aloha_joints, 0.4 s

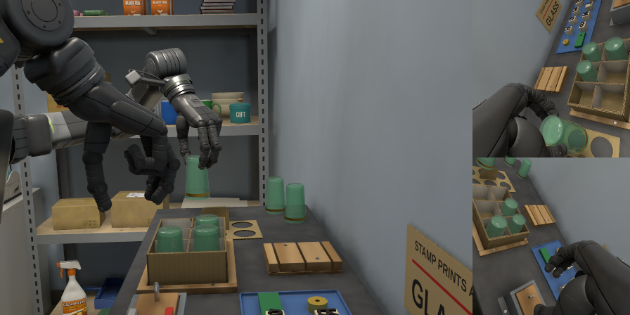R joints 106 69 -56 120 99 -86 18, 437 -246 194, 0 0 -100, 81 59 0, 47, tips 15 16 124, 24 78 126, 6 78 126, -10 40 66, -21 39 60. L joints 105 54 -64 113 93 -79 15, 492 166 163, 0 1 -100, -71 70 0, 35, tips 15 -21 124, 24 -71 125, 6 -71 125, -10 -41 57, -22 -41 51. Torso joints 146. Base. Camera 551 -802 328, 2 99 -16, 100 -3 -2
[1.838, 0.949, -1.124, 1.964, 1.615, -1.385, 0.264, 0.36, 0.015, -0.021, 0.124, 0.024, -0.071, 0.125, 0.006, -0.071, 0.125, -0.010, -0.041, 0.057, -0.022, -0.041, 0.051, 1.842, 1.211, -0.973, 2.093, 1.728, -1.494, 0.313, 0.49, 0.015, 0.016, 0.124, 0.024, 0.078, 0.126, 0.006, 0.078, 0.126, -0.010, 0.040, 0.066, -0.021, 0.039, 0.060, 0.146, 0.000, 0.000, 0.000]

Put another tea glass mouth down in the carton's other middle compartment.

[1.899, 0.718, -1.173, 2.030, 1.511, -1.405, 0.563, 0.21, 0.016, -0.038, 0.120, 0.023, -0.062, 0.123, 0.006, -0.062, 0.123, -0.011, -0.042, 0.057, -0.022, -0.042, 0.050, 1.840, 1.212, -0.973, 2.094, 1.727, -1.492, 0.313, 0.49, 0.015, 0.016, 0.124, 0.024, 0.078, 0.126, 0.006, 0.078, 0.126, -0.010, 0.040, 0.065, -0.021, 0.039, 0.059, 0.147, 0.000, 0.000, 0.000]
